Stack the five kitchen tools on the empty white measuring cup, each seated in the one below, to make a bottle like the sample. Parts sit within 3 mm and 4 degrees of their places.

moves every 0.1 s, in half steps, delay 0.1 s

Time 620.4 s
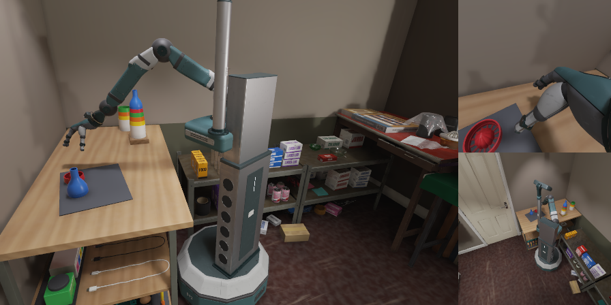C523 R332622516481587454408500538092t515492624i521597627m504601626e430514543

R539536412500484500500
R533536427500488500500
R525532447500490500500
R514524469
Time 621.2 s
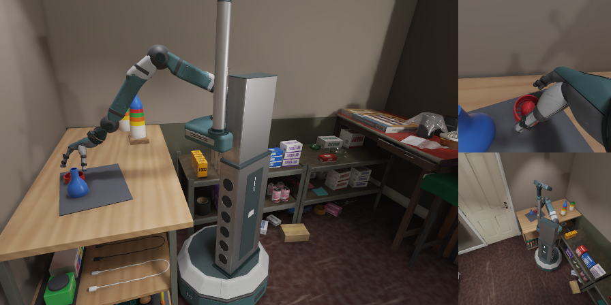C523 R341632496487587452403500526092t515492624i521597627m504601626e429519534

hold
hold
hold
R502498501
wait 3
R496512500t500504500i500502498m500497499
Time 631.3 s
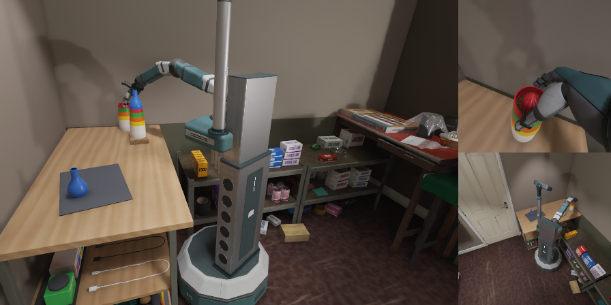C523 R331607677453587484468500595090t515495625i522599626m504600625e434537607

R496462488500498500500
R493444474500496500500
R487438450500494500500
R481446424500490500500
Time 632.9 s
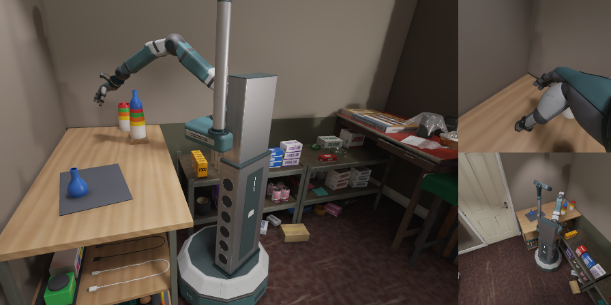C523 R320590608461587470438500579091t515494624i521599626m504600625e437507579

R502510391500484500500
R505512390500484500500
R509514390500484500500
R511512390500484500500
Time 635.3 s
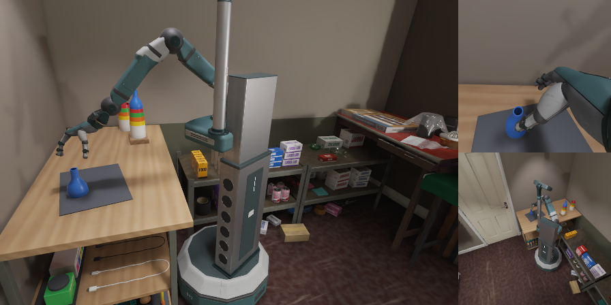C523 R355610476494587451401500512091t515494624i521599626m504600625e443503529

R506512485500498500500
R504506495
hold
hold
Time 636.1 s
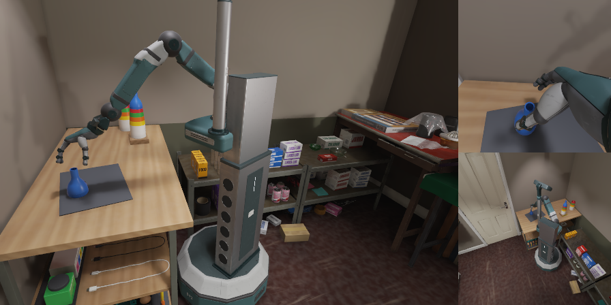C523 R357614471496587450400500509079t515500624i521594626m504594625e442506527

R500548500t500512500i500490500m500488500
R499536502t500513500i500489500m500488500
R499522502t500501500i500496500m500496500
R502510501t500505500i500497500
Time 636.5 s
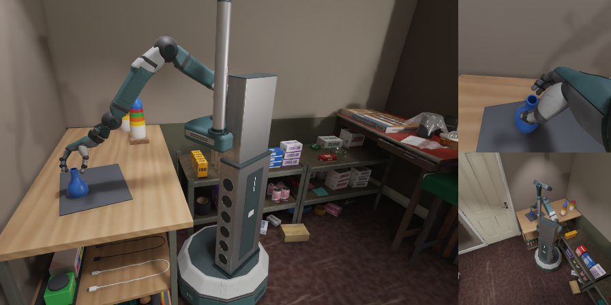C523 R357623471496587450400500509050t515515624i521580626m504579625e438511525

Ri500495500m500496500
Rt500503500i500495500
Rt500503500i500495500
Rt500505499i500496499m500499499
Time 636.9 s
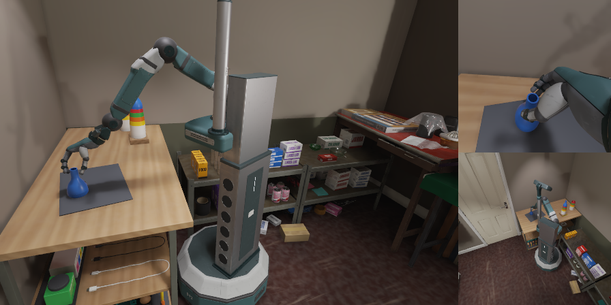C523 R357624471496587450400500509044t515517624i521576626m504576625e438512524

Rt500504500i500494500m500495500
Rt500504500
Rt500503500i500496500
Rt500504500i500495500m500495500
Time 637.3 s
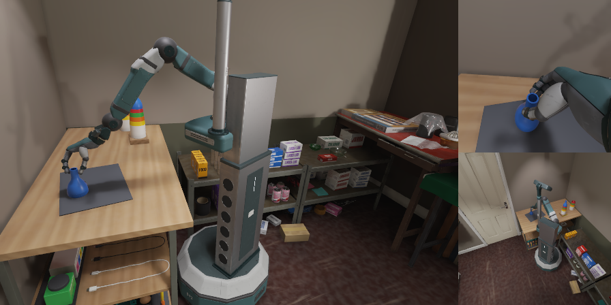C523 R357624471496587450400500509035t515521624i521571626m504571625e438512524

Rt500504500i500495500m500495500
Ri500495500m500495500
Rt500504500i500495500m500495500
Rt500504500i500495500m500495500
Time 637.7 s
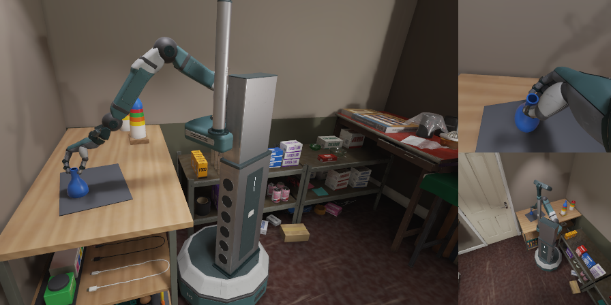C523 R357624471496587450400500509025t515525624i521565625m504566625e438512524

Rt500504500i500495500m500497500
Rt500504499i500497499m500498499
Rt501515496i499491497m500495498
Rt502526491i499485494m501492496
Rt503529490i499483493m501490496
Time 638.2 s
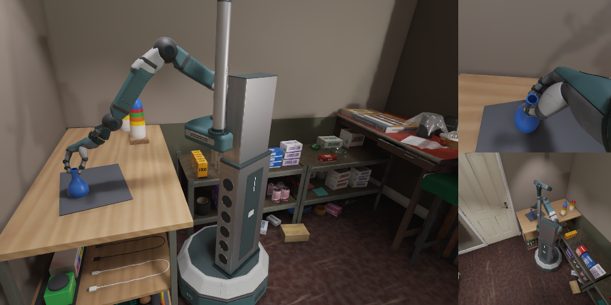C523 R357624471496587450400500509021t516527624i521562625m504564625e438512524

R499498502i499482493m501489496
R497488507
R494478515500502500500
R488468536500506500500
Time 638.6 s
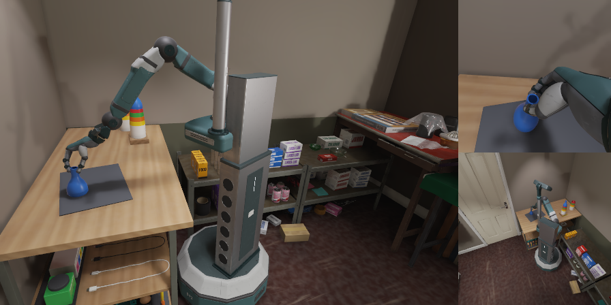C523 R357622472495587451400500509019t516528624i522561625m504563625e438511525

R479464558500510500500
R469464578500514500500
R464466587500516500500
R463468593500516500500
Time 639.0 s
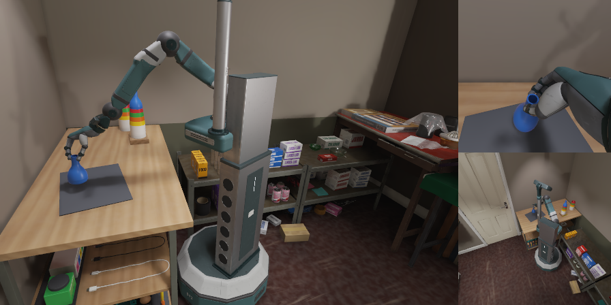C523 R350614488490587451402500520019t516528624i522561625m504563625e440505533

R462470597502516501500
R464472598503516499500
R464472598500518500500
R466472598500518500500
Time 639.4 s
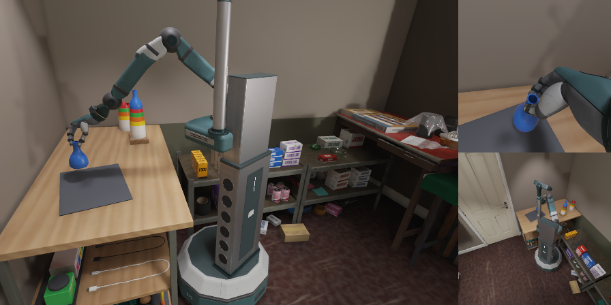C523 R343608506485587453405500530019t516528624i522561625m504563625e440502540

R467472601502516501500
R469472602503516499500
R471474600500518500500
R473474601500518500500
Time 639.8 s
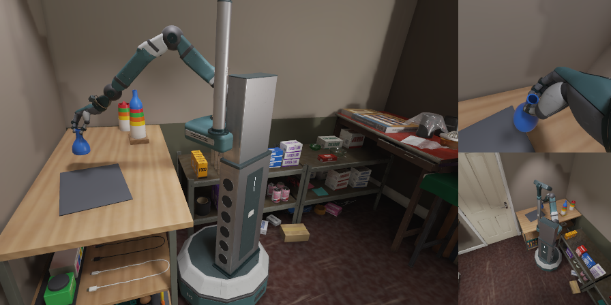C523 R335601530478587456410500544019t516528624i522561625m504563625e440500551

R474472604502516501500
R478472605502516501500
R481474604503516499500
R481474604503516499500
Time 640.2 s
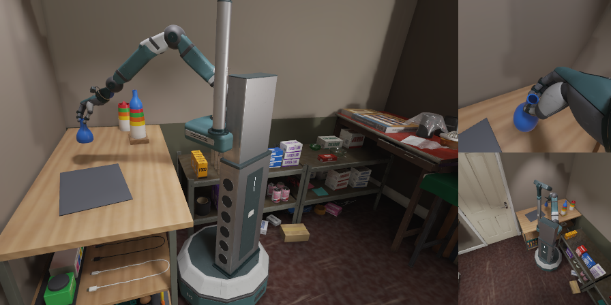C523 R330596549474588460416500554019t516528624i522561625m504563625e440499557

R483476603500516500500
R487474604500516500500
R489474605502516501500
R491474606502516501500
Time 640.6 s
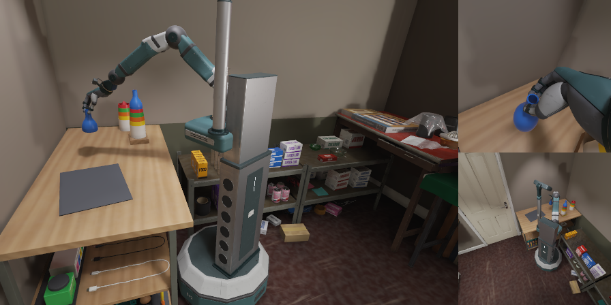C523 R326591571469588463423500564019t516528624i522561625m504563625e440499564

R491476604501516498500
R493474605501516498500
R497474606502514501500
R501476608502514501500
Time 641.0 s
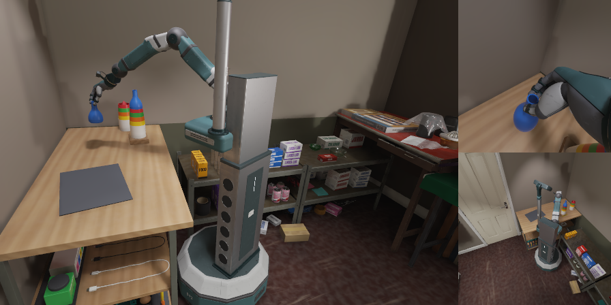C523 R324584597465588468432500573019t516528624i522561625m504563625e440501574

R501476606502516501500
R501474606502516501500
R506476605500514500500
R508476604501514498500
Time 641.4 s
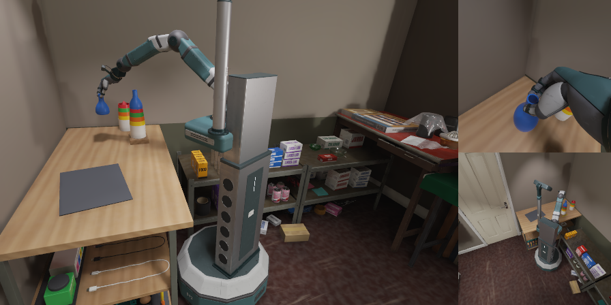C523 R324580617463588472440499580019t516528624i522561625m504563625e440503579

R510476605502514501500
R510478605502514501500
R512478606500514500500
R515478605500514500500
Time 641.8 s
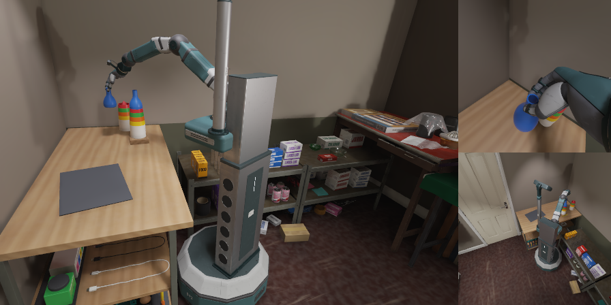C523 R325574642460589477450499586019t516528624i522561625m504563625e439509590

R515480603500514500500
R517480605502512501500
R517484604502512501500
R516490590500512500500
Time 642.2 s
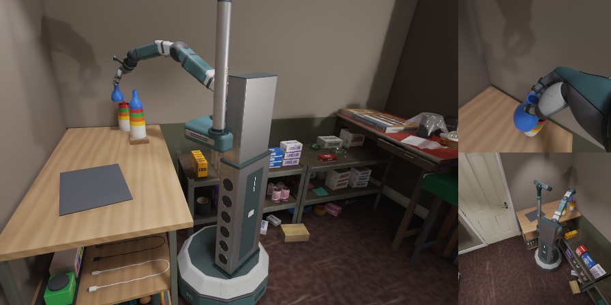C523 R328570665458589482458499591019t516528624i522561625m504563625e438519600

R515496572500508500500
R510502547502506501500
R504508527t503528489i499484494
hold
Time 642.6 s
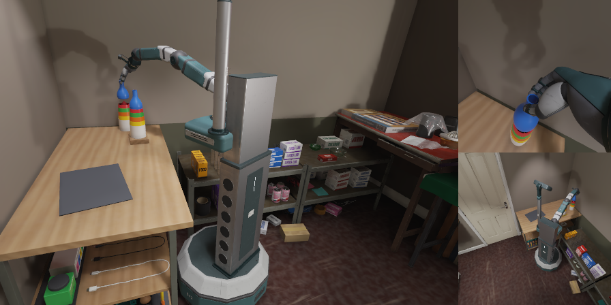C523 R330570676458589484463499593019t516528624i522561625m504563625e437527605

hold
hold
R502508501
R499520502
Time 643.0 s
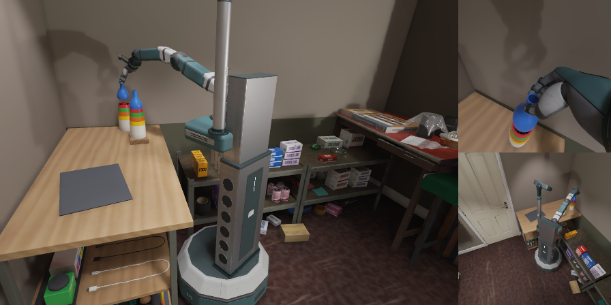C523 R330571676457589484463499593019t516529624i523561625m504564626e437528605

R499526502t502521494i498487496m500491496
R500528500501498498500t502519494i498488496
R500526500
R500522500
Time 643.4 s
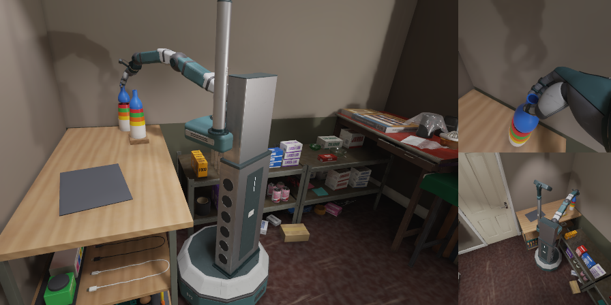C523 R330577677458590484462499593019t516528624i522561625m504563625e436529606

R500518500
R502512501
R502510501
R500508500
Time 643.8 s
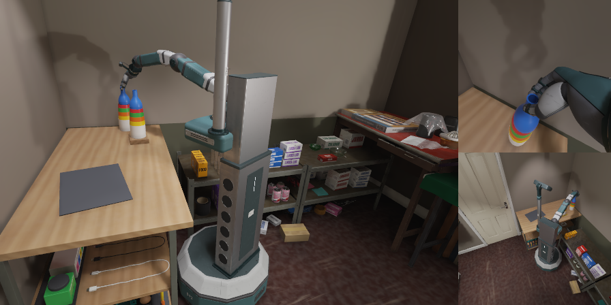C523 R330580677458589484462499593019t517528624i522561625m504563625e436529606

R500510500t501521493i499487495
R500512500t501524492i499485494m500491496
Rt501527491i499483494m501490496
Rt501528490i498482493m501489496
R502512501
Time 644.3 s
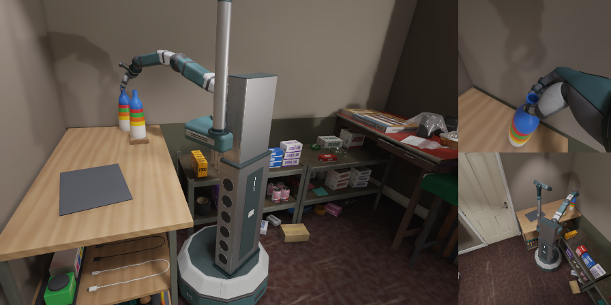C523 R330581677458589484462498593019t517529624i522561625m504563625e436529606

hold
hold
R500512500
R500508500
R500496500
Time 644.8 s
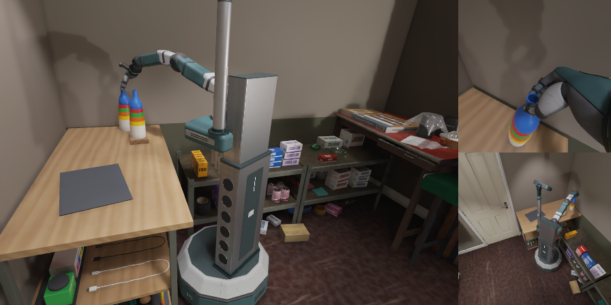C523 R330580677458589484462498593019t517529624i521562625m504563625e436529606

R500488500
R500482500
R502482501
hold
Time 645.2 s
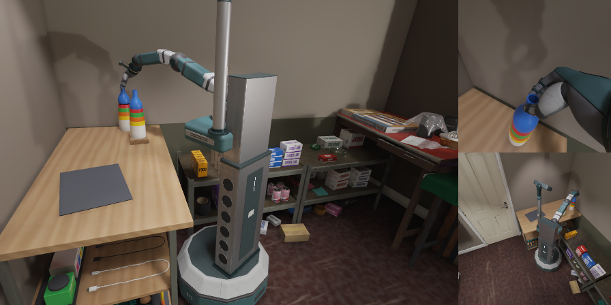C523 R330578676458590484462499593019t516528624i520562625m504563626e436529606

Rt500527490
hold
hold
R500504500501500503500
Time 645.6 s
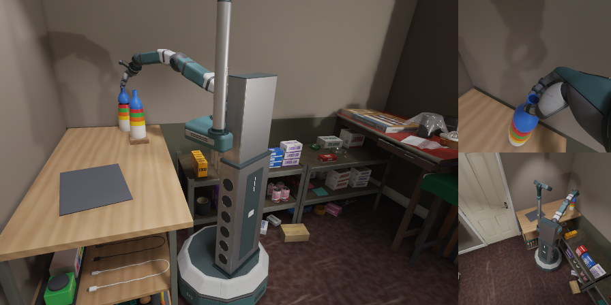C523 R330577677458590484462499593019t515528624i520561625m504564626e436529606

R501510498502500505500
R501512498
R500512500501500503500
R500512500
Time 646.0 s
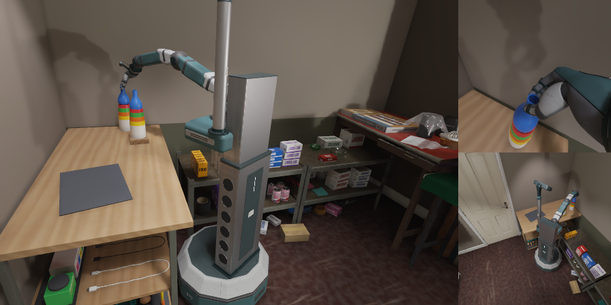C523 R330580677456589485462497593019t515528624i520561625m504564626e437527605

R502510501500500500500
R502510501
R500512500
hold
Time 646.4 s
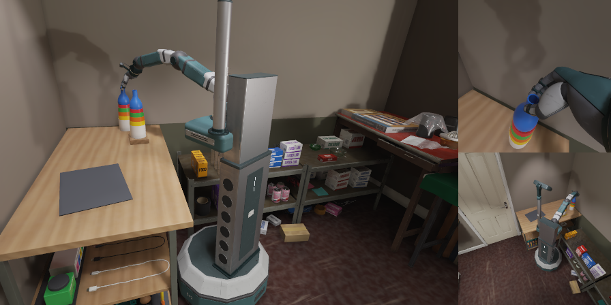C523 R330580677456588486463496593019t515528624i520561625m504563626e437527605

hold
hold
R497500501
R497490501
R500484500
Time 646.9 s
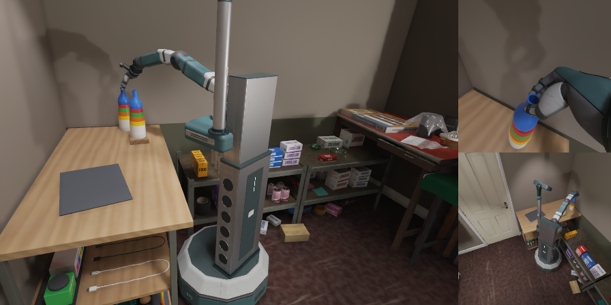C523 R330580677456589486462496593019t515528624i520561625m504563626e437527605

R501480498
R501486498t503528490i500483494m500488495
R500496500
hold
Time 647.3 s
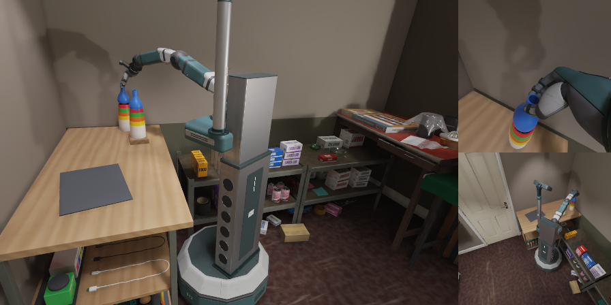C523 R330577676456589485462497593019t515528624i521561625m504564626e437526605

hold
R499506502497500497500t502525491i498486494m501490495
R497514503496500494500t502519494i498490496m501491496
R497516501496500494500
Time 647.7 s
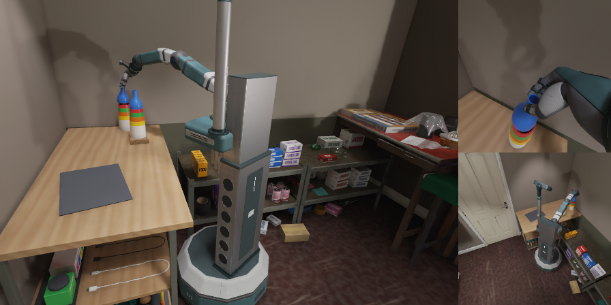C523 R330578677458589484462499593019t515529624i522560625m504564625e436529606

R500512500
R501508498
R500508500
R500510500t501520493i499488495
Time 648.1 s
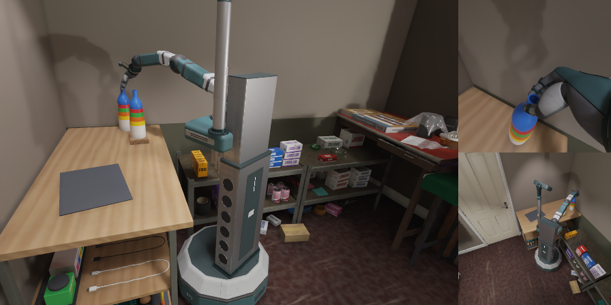C523 R330580677459590483462500593019t516529624i521561625m504564625e436531606

R500512500500500500500t501523492i499486495m501490496
Rt501526490i499484494m501489495
R498512499t502527490
Rm500488495
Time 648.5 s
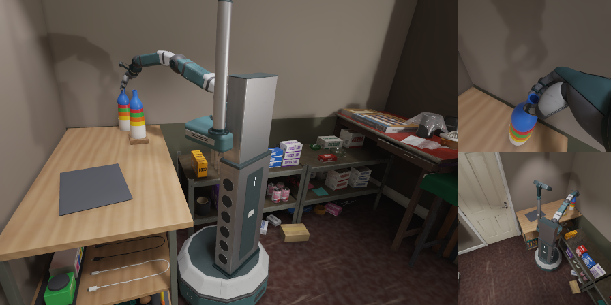C523 R330580677459590484462500593018t516529624i521561625m504564625e436531606

hold
hold
R498500499
R500490500
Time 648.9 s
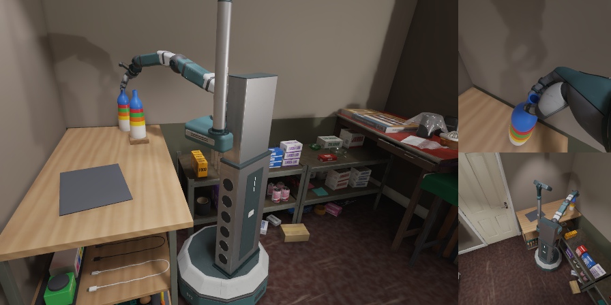C523 R330580677459590483462500593018t516529624i522561625m503564625e436531606

R500484500
R500480500t500519494i499488496m502491497
R500486500t500518495i499489497
hold
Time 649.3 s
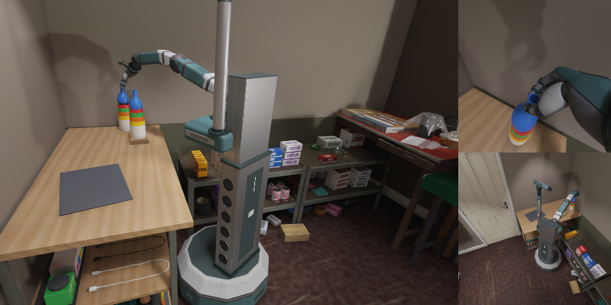C523 R330577677459590483462500593019t516529624i522561625m503564625e436531606

Rt500518494
hold
R500500500503498499500
R499506497506492496500
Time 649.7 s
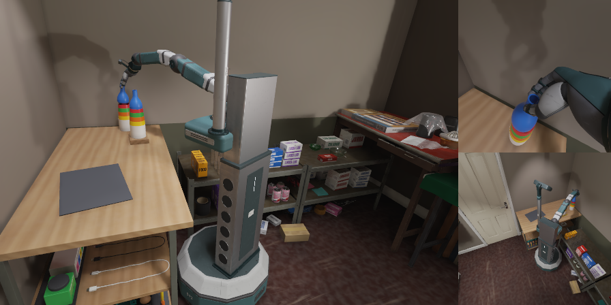C523 R330577677459590484462500592019t515529624i521561626m504564626e436531606

R499514497509488493500
R499514497507490494500
R498512499
R500510500
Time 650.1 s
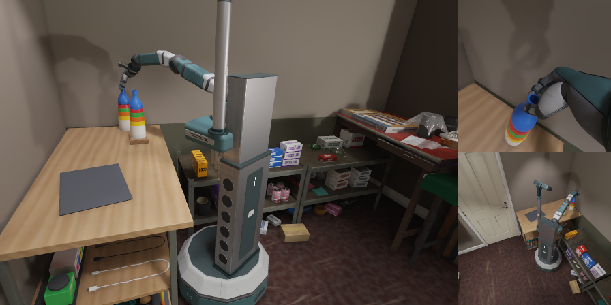C523 R330580676464592485456497590019t515529624i521561626m504564626e435532606

R500510500
R500508500
R500508500
hold
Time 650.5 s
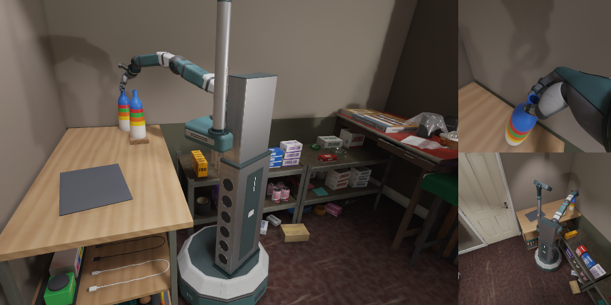C523 R330582676464592485456497590019t515529624i521561626m504564626e435532606

hold
Rt500510498i500494498m500495498
Rt500499500i500499500m500499500
Rt500498500i500502500m500502500
R500502500t500496500i500504500m500505500
Rt500491500i500514500m500511500
Rt500483500i500522499m500517500
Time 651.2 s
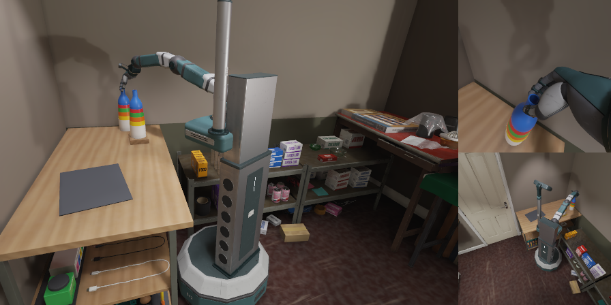C523 R330582676464592485456497590024t515526624i522563626m504566626e435533606

Rt500488500i499516500m500513500
Rt500494500
Ri499500500m500501499
Ri500499500
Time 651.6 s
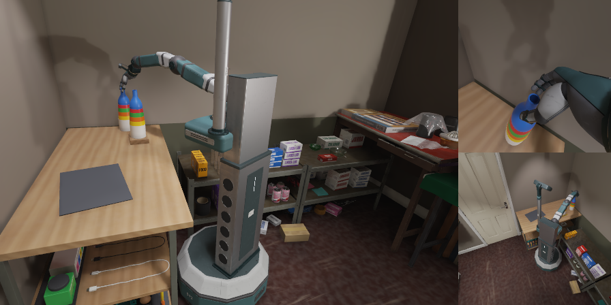C523 R330582676464592485456497590053t515513624i521581625m504581625e435533606

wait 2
R501492498
R503480499
R506464496
R511446494
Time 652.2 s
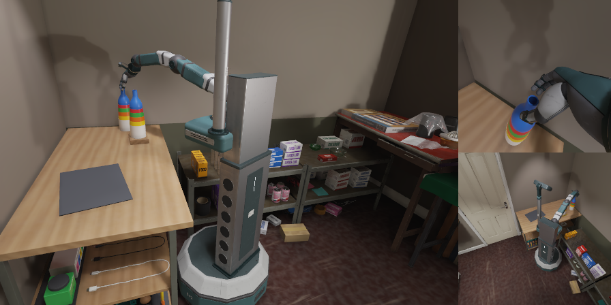C523 R330578676464592485456497590053t515513624i521581626m504581625e436530606

R524434482
R545436468
R553442463
R550454466500500500500
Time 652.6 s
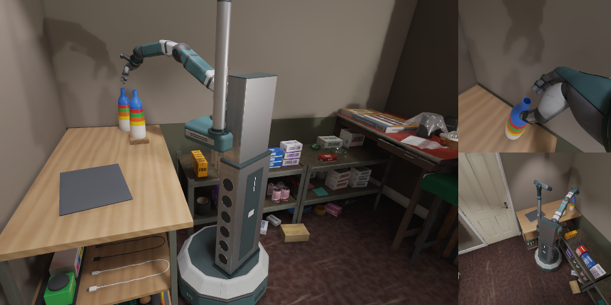C523 R339564670463592486456497590053t515513624i521581626m504581625e444512600

R536468475
R523482485
R511490494
hold
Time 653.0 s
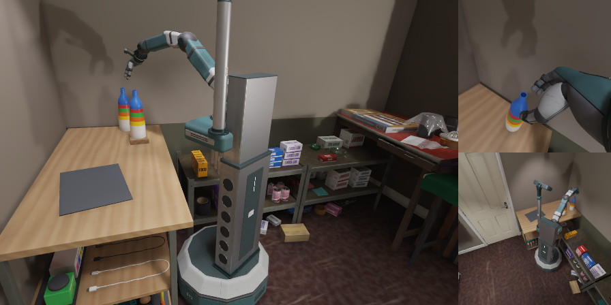C523 R344560666463592486456496590053t515513624i521581626m504581625e449504596

hold
hold
hold
hold
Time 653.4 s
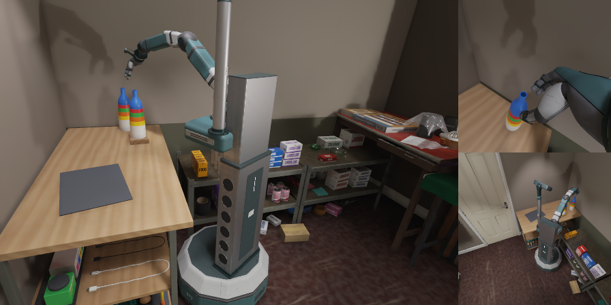C523 R344559666464592485456497590053t515513624i521581626m504581625e449504596

hold
hold
hold
hold
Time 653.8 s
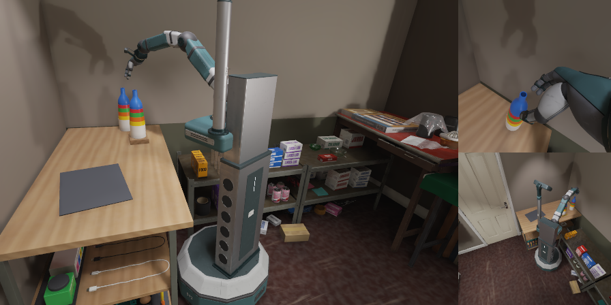C523 R344559666464592485456497590053t515513624i521581626m504581625e449504596

done
